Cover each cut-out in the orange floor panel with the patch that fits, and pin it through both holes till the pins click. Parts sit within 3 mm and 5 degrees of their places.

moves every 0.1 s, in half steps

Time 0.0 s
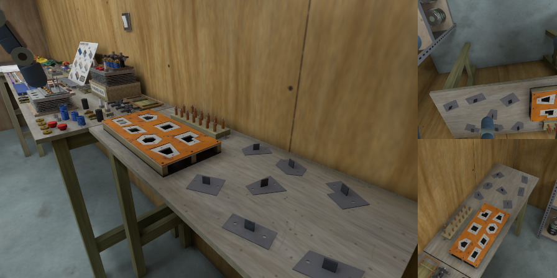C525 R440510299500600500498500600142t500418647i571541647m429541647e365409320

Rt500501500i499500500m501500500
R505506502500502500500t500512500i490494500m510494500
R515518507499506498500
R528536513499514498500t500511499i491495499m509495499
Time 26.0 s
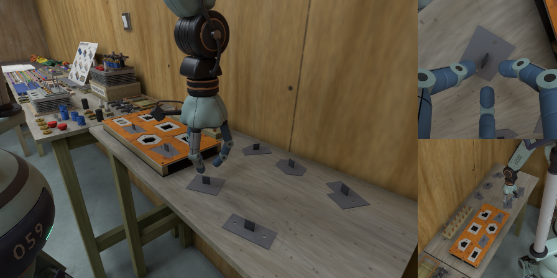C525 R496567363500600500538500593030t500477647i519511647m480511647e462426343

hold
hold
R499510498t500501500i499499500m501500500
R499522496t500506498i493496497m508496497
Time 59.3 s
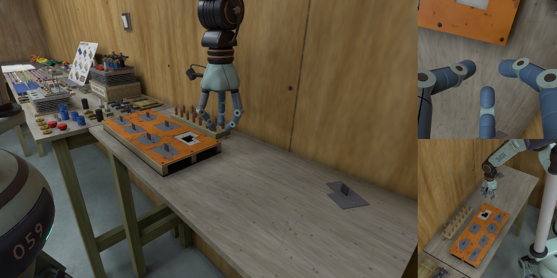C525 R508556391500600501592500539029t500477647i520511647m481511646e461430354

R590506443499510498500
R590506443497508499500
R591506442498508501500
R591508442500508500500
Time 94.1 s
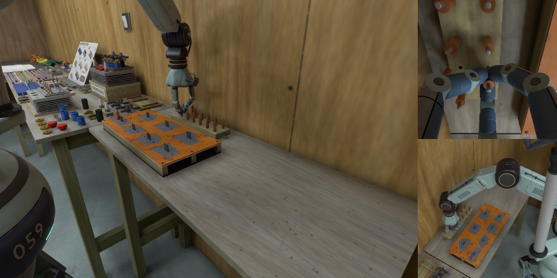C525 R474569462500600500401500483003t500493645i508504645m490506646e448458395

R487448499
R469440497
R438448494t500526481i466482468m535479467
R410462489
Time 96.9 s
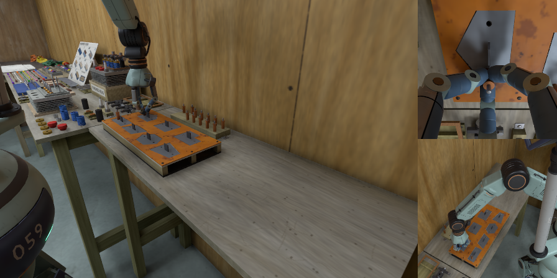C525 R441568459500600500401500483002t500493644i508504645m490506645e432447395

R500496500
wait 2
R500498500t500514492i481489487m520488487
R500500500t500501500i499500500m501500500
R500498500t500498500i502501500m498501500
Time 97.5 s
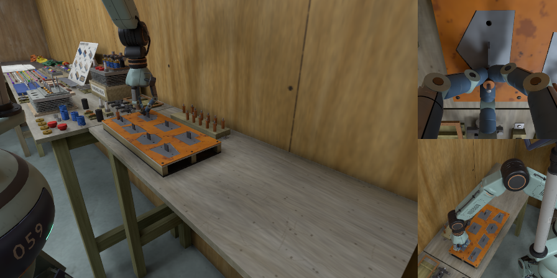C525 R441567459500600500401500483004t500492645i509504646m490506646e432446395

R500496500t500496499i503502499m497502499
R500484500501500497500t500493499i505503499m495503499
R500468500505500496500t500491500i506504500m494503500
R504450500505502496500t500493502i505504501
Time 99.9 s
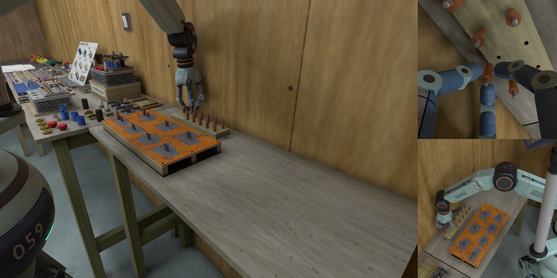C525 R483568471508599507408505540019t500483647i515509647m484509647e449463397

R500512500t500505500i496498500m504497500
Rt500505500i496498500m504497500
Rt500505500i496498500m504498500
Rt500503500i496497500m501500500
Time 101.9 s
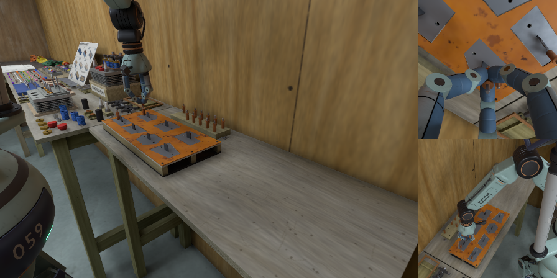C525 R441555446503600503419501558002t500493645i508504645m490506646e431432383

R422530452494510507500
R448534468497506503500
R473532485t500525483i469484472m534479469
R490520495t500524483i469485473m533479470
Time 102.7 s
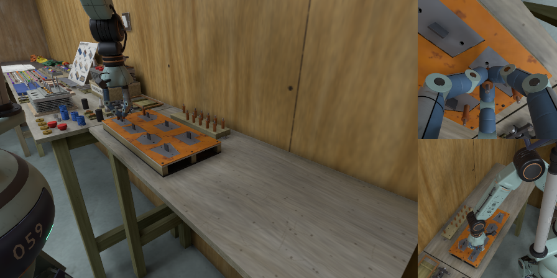C525 R429563439500600500421500562003t500493645i507504645m489506646e427432384

hold
R500502500
R503506501
R504510500
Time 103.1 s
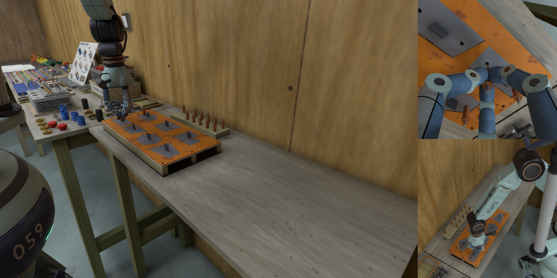C525 R429564439500600500421500562003t500493645i507505645m489506646e428432385

R504514500t499520487m529483476
R500518500
R500520500
R499524498t499522485i472486476m533482472
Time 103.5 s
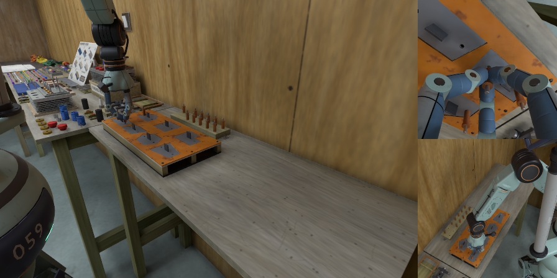C525 R429566439500600500421500562003t500493645i507505645m489505646e428434386

R499526498t499525483i469484473m536481468
R497526499t500528479i468480468m538480465
R497524499i469480469
Rt500527480
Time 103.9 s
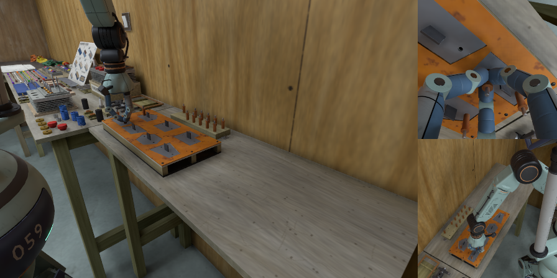C525 R429568439500600501421500562002t500494645i506505644m488505646e428435387

Rm538480466
hold
R500512500498500501500
R500502500
R500496500
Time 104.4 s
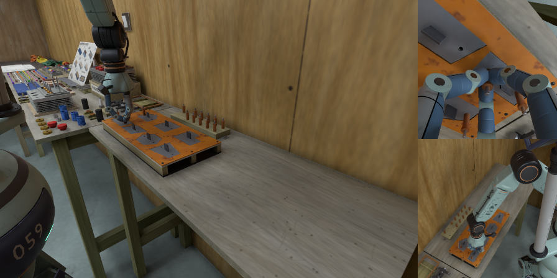C525 R429567439500600500422500562002t500494645i506505644m488505646e428435387

hold
Rt500523485i473483476m533483473
Rt500519488i477485481m530485478
Rt500522485i474483477m533483474
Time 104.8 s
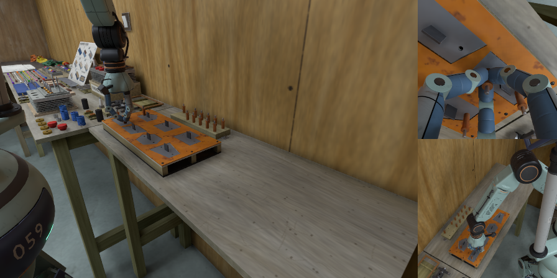C525 R429567439500600500421500562003t500493645i506505645m488505647e428435387

Rt500520487i476485480m529485478
R500500500
R500506500
R500514500
R499518498t500522485i475484478m531484476
R499522498t500524483i472483474m534482472
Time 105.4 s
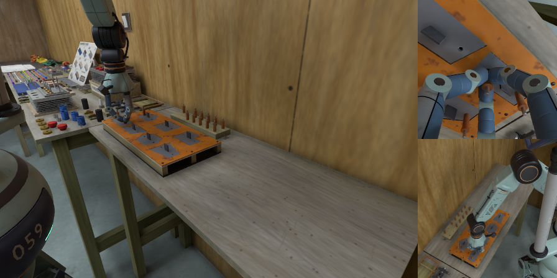C525 R429568439500600501422500562002t500493645i506505645m488505646e428435387

R500524500t500526481i469481471m537481468
R500526500t500527480i468480469m538480466
hold
hold
R500508500
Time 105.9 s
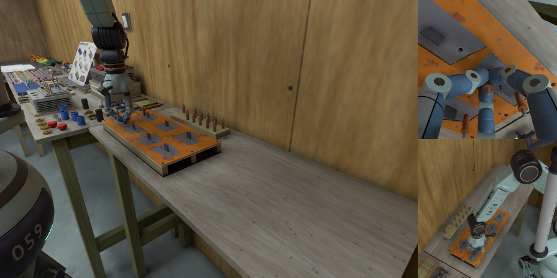C525 R429568439500600501422499562002t500494644i506505644m488505646e428435387

R500496500
R500494500
hold
hold
R500498500t500515491i482489487m522489486
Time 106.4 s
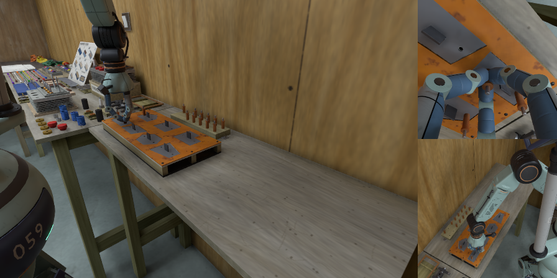C525 R429567439500600500421500562002t500494645i506505645m488505646e428435387

Rt500499500i499500500m501500500
Rt500498500i502501500m498501500
R500494500t500496500i503502500m497502500
R500482500t500492500i507503500m495504499
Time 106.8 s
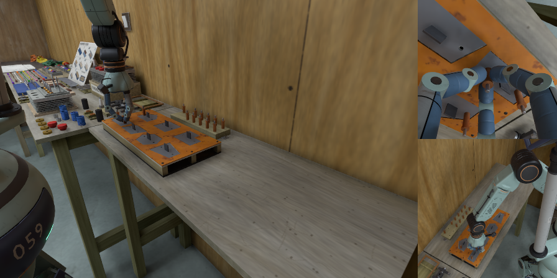C525 R429567439500600500421500562008t500490645i509507646m486506647e428434386

R501468502t500490500i508504500m495504499
R506448504t500493501i508503501m498503500
R515436511i504502501
R539446530t500499501i501500501
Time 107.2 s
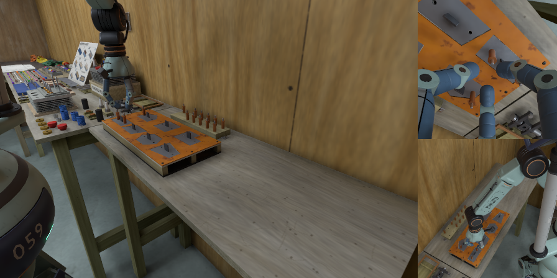C525 R432555441500600500421500562023t500481646i517510646m482510647e428429381

R564462551m501500500
R579480562
R582492563
R582500565
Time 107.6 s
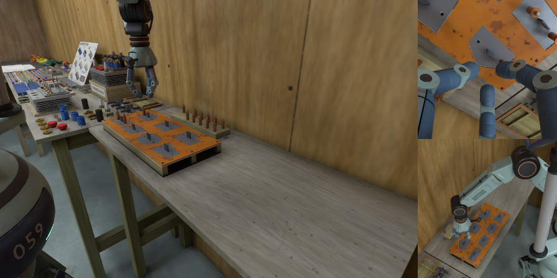C525 R449551454499600500421500562023t500481647i517510647m483510647e434435385

R585506566
R582514563
R579520562
R576528559
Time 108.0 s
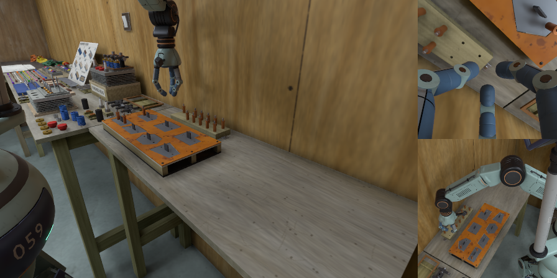C525 R466554468499600500421499562023t500481647i517510647m483510647e441449393

R567534552
R544536537
R525532521
R509518507
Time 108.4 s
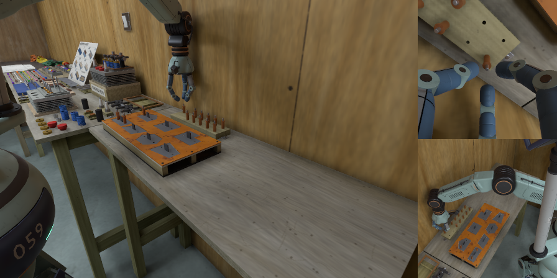C525 R475561474499600500421500562023t500481647i516510647m483510647e446465399

hold
hold
hold
R499510503
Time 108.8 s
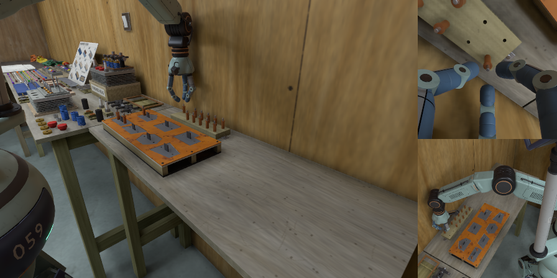C525 R475561474500600500421500562023t500481647i516510647m483510647e446465399

R499522503
R501534502
R500538500t500505500i496497500m504497500
R500532500
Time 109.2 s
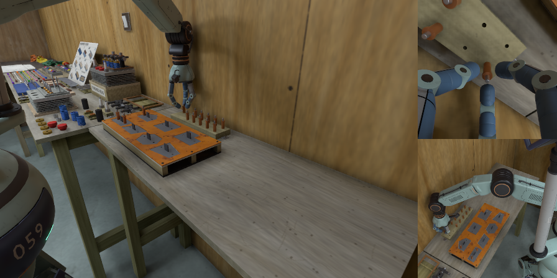C525 R475569475499600500421500562019t500483647i515509647m484509647e446469401

R500522500t500505500i495497500m505497500
R500510500t500505500i495497500m505497500
Rt500505500i495497500m505498500
Rt500505500i495497500m505497500
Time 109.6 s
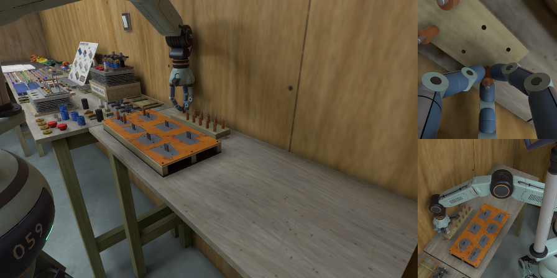C525 R475570475500600500421500562008t500489647i510506647m489506647e447471401

Rt500501500i497498500m501500500
Rt500511494i485491490m515491490
R500502500t500523485i471484476m529484476
Rt500531477i464479463m537479464
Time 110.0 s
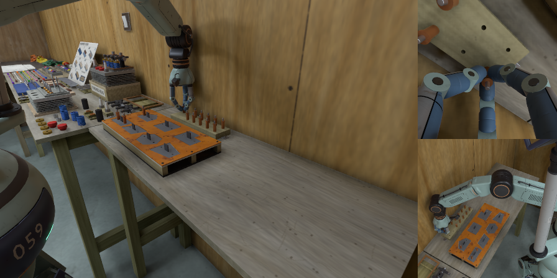C525 R475571475500600500421500562003t500491646i508504646m491505646e447471401

Rt500529478i465480465m535480466
R500492500
R500480500t500528479
R492466490
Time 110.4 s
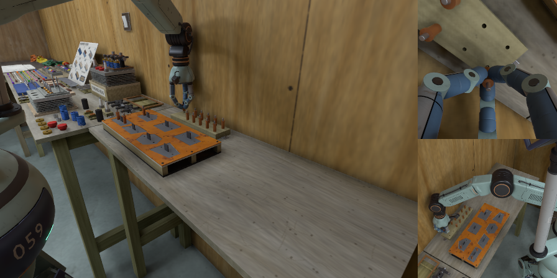C525 R474568475500600500421500562003t500492645i508505646m491505646e446470401

R476456477
R459456460
R444464442
R436476432
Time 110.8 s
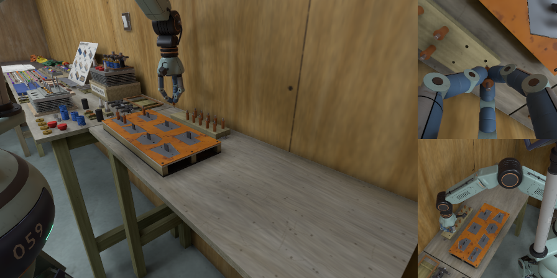C525 R467560467500600501421500562003t500492645i508505646m491505646e443453395

R433486429
R436496432
R440508437
R455516453
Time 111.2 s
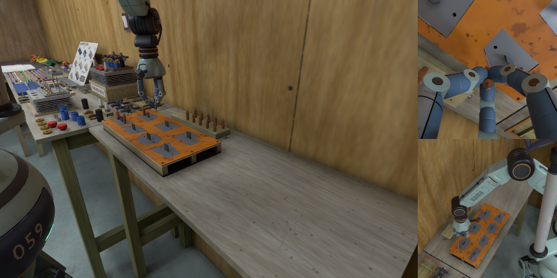C525 R451560451500600501421500562003t500492645i508505646m491505646e438439387

R473522474
R489522489
R497512497
hold
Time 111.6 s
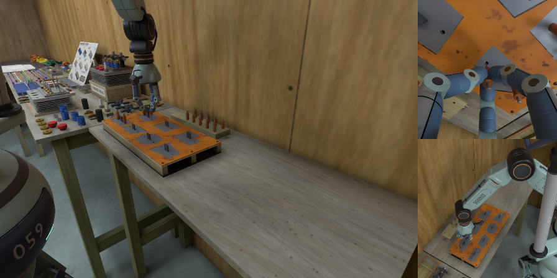C525 R449563448500600500421500562003t500492645i508505646m491505646e437439387

hold
R500502500
R500506500
R500512500
R500516500
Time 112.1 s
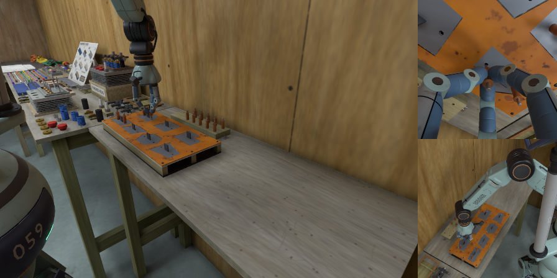C525 R449564448500600500421500562003t500492645i508505646m491505646e437440388

R500520500
R500520500t500527481
R500524500
R500526500
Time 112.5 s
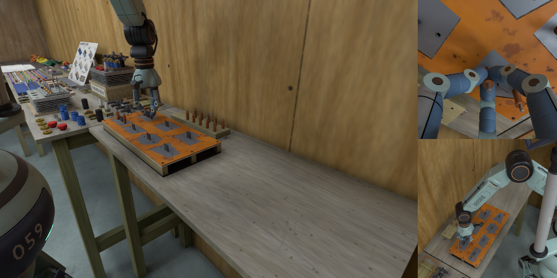C525 R449567448500600501421500562002t500492645i508505646m491505646e437441389

R499524498t500527480
hold
hold
R499506498
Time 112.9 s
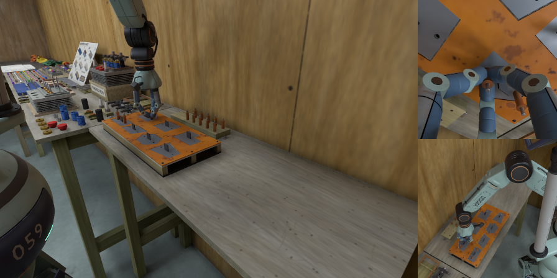C525 R449568448500600501421499562002t500491645i507504646m491505646e437442389

R499496498
R497496499
hold
R499496498
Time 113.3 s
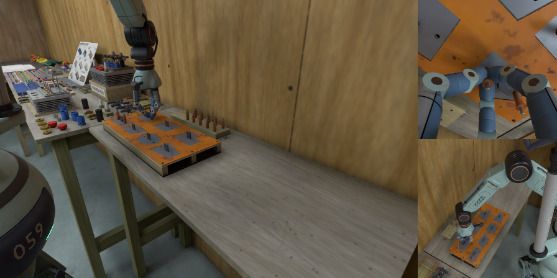C525 R449567448500600500421500562003t500491645i507504646m491505646e437441389

R500496500
Rt500522486i472484477m528484477
R500498500t500508496i489494494m511494494
R499500498t500499500i501500500m499500500
R499498498t500497500i502501500m497501500
